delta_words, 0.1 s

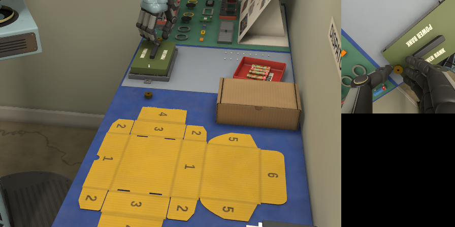R -44 719 1551, 1 100 0, -78 1 -63, 30, tips 0 -28 176, 30 26 178, 0 26 178, -30 26 178. Base. Camera 1610, 0 57 82, 100 0 0

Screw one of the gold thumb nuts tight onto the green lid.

R down 1 tipnear 1 ccw 24 open 1t500500500i500500500m500500500r500499500 B500500500
